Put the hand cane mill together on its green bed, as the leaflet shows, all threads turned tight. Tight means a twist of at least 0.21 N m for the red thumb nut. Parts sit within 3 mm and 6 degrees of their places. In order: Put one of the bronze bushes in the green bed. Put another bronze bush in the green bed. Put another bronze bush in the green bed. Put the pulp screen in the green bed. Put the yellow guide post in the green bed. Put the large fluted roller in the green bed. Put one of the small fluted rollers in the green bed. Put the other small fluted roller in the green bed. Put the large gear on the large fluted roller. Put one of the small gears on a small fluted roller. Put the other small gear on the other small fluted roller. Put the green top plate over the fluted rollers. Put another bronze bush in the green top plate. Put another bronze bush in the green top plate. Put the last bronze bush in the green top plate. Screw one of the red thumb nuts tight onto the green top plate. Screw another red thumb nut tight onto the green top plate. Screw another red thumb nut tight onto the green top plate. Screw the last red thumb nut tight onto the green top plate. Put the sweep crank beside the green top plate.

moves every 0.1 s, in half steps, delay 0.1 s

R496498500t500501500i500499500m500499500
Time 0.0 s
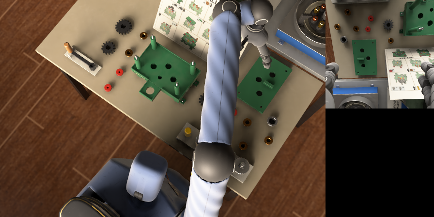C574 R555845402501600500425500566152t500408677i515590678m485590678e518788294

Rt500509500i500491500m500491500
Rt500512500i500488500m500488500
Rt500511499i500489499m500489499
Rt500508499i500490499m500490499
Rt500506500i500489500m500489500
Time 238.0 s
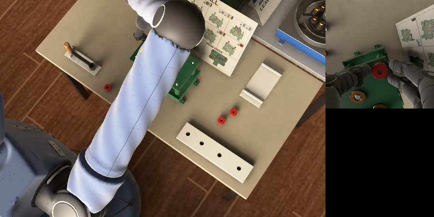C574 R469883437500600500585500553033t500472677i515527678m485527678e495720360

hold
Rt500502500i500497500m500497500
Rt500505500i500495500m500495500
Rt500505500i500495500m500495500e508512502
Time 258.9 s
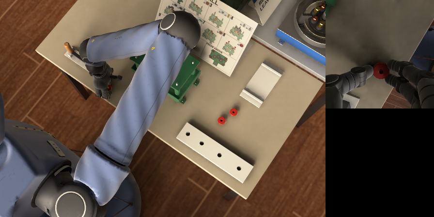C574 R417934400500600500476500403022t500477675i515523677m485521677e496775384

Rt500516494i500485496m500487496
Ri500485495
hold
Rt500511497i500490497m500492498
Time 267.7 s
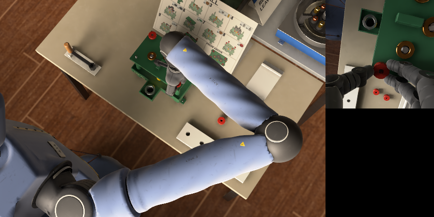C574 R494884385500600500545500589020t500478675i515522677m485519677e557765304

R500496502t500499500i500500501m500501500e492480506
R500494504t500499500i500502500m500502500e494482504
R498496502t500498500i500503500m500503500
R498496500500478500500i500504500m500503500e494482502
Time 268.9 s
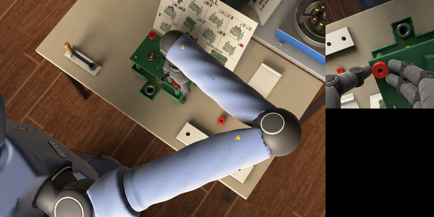C574 R494884386500600500440500580029t500473675i515526677m485524677e553755306

R498498500502408500500t500499501
R496498500500406498500m500501501
R496496500500404498500t500499501i500501501m500501501e496492504
R496496502500404500500m500501501
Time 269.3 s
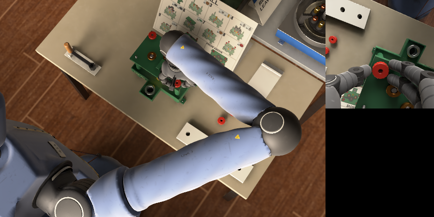C574 R494884386500600500402500522032t500472676i515526678m485526678e553755307

R496496500500402500500e498488498
R496498500502402500500
R496498500502402500500e496486498
R496498498500402500500
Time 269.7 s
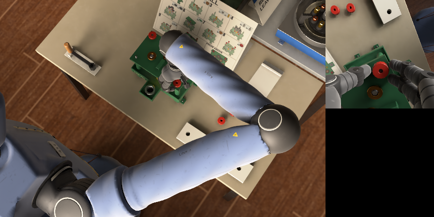C574 R494884386500600500413500451033t500471677i515527678m485527678e552752307

R494496500500402500500e494486504
R496498500500404500500
R496498500502404500500e496488500
R496498498502402500500
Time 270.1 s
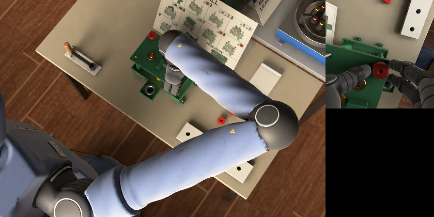C574 R493884386500600500477500403033t500471677i515527678m485527678e550747309

R496496498500402500500e494486502
R496496498500402500500
R496496500502402500500e494486500
R498498498502402500500
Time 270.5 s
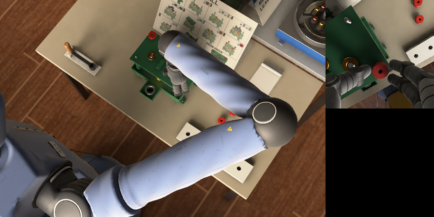C574 R493884386500600500549500413033t500471677i515527678m485527678e548744310

R498498498500402500500e494486502
R498498498500402500500
R496496500500402500500e494486502
R496496498500402500500
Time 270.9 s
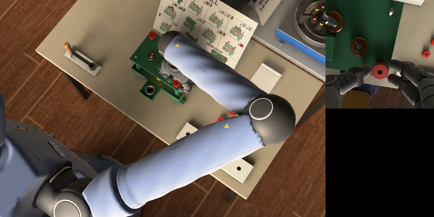C574 R493884386500600500591500460033t500471677i515527678m485527678e546741310

R498498498502404500500e492484500
R498498498502404500500
R498496498500402500500
R498496500500424500500e494490502
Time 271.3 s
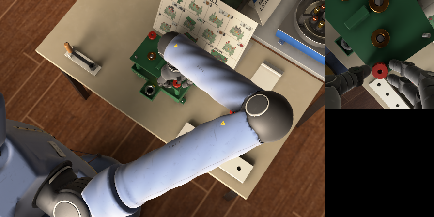C574 R493884385500600500592500540033t500471677i515527678m485527678e544736311

R498498500500464500500
hold
R498498498500500500500
R498496500
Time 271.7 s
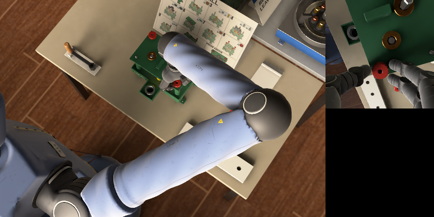C574 R494884385500600500584500554033t500471677i515527678m485527678e543735312

hold
Rt500505500i500494500m500494500
R496498500e510516496
Rt500505500i500494500m500494500e514524494
Rt500502499i500499499m500499499
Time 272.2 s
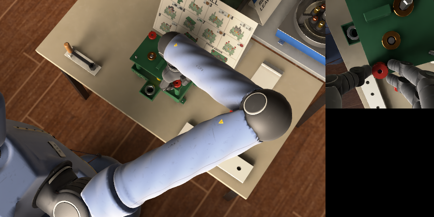C574 R493883385500600500584500554025t500475677i515523679m485522678e544737311

Rt500508497i500495498m500495498
Rt500514494i500490496m500491496
Rt500517494i500489496m500489496
Rt500517494i500488496
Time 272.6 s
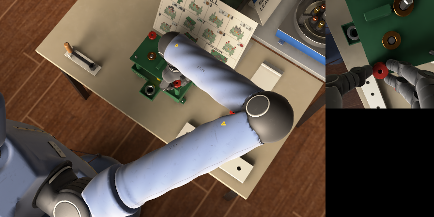C574 R493884385500600500584500554021t500476676i515521677m485519677e545737311

R498498502500520500500m500490497e514524492
R498498502500556500500
R498496502500582500500
R498496502500594498500
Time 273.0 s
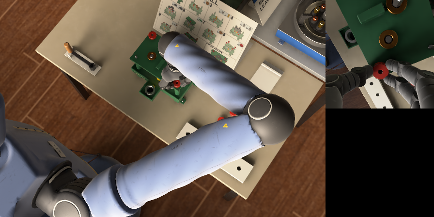C574 R493884385500600500595500530020t500476676i515520677m485519677e547742310

R496498502500598498500e510520496
R498498502500600500500
R498496502500600500500
R498498502500598500500e508518496
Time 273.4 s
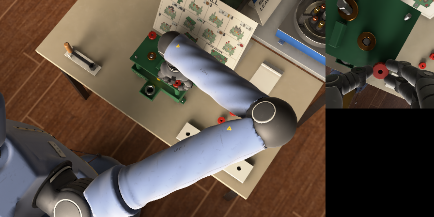C574 R493884386500600500595500468020t500477676i515520677m485519677e549745309

R498498502500598500500
R498496502498598498500
R498498500498598500500e508520496
R498498500500598500500
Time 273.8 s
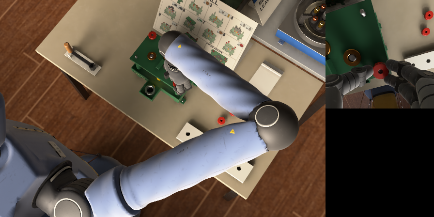C574 R493884386500600499540500408020t500477676i515520678m485519677e550749309

R498496500500598498500
R498498500500598498500e508518496
R498498500500598500500
R498498500498598500500e508518494
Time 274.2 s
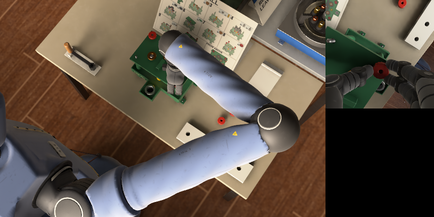C574 R493884386500600500468500405020t500477676i515521678m485519677e552753307

R498498500498598500500
R498496500500598500500e506518494
R498498500500598500500
R498498500500598500500e504512496
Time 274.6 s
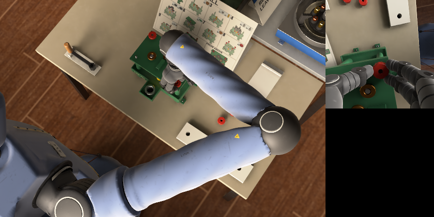C574 R494884386500600500417500444020t500477676i515521678m485519677e553755307

R498498500498594500500e500496498
R496498500498592498500t500514494i500489496
R496498500500592498500e504510496
R498498500500592500500
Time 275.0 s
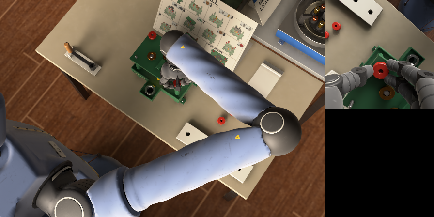C574 R494884386500600500402500520020t500477676i515520678m485519677e553756307

R498496500500592500500
R498496500500594500500t500516494i500488496m500490496e506516494
R498498500500594500500
R496498500500594500500e504514496
